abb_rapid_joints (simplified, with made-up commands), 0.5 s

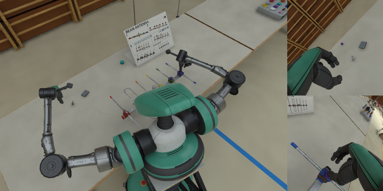R joints 114 79 -90 116 58 -100 93, 513 -407 149, 0 1 -100, 49 -87 0, 28, tips 14 25 124, 24 68 125, 6 68 125, -10 40 66, -22 39 60. L joints 126 80 -90 99 84 -74 20, 566 415 237, 0 -1 -100, -100 -2 0, 28, tips 15 -25 124, 23 -68 126, 6 -69 125, -10 -40 66, -21 -39 59. Torso joints 134. Base. Camera -236 270 1157, 53 -26 -81, -46 -89 -2
T_ROB_R: MoveAbsJ [113.9,78.5,-90.3,115.7,57.9,-99.5,93.0], v10, fine, tool0;
T_ROB_R: g_MoveTo 27.9;
T_ROB_R: Set_thumb [13.7,24.8,123.6];
T_ROB_R: Set_index [24.0,67.8,125.4];
T_ROB_R: Set_middle [5.8,67.5,124.9];
T_ROB_R: Set_ring [-10.0,39.8,65.9];
T_ROB_R: Set_little [-21.6,39.1,59.6];
T_ROB_L: MoveAbsJ [126.4,79.9,-90.3,98.5,84.3,-74.1,20.4], v10, fine, tool0;
T_ROB_L: g_MoveTo 28.3;
T_ROB_L: Set_thumb [14.8,-25.1,124.1];
T_ROB_L: Set_index [23.3,-68.1,125.8];
T_ROB_L: Set_middle [6.5,-68.7,125.2];
T_ROB_L: Set_ring [-10.1,-40.3,65.6];
T_ROB_L: Set_little [-21.3,-39.0,59.3];
Set_torso [134.3];
Set_base [0.0,0.0,0.0];

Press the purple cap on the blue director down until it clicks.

T_ROB_R: MoveAbsJ [112.2,78.4,-91.8,115.5,56.0,-98.1,94.4], v30, fine, tool0;
T_ROB_R: g_MoveTo 25.2;
T_ROB_R: Set_thumb [16.8,27.5,125.0];
T_ROB_R: Set_index [24.0,68.3,125.4];
T_ROB_R: Set_middle [5.8,67.6,124.9];
T_ROB_R: Set_ring [-10.0,39.9,66.0];
T_ROB_R: Set_little [-21.0,39.1,59.1];
T_ROB_L: MoveAbsJ [126.5,79.9,-90.2,98.5,84.3,-74.2,20.4], v10, fine, tool0;
T_ROB_L: Set_thumb [14.7,-25.2,124.1];
T_ROB_L: Set_middle [6.7,-68.8,125.5];
T_ROB_L: Set_ring [-10.2,-40.1,65.5];
T_ROB_L: Set_little [-21.0,-39.0,59.3];
Set_torso [132.5];
Set_base [0.2,-0.1,0.0];
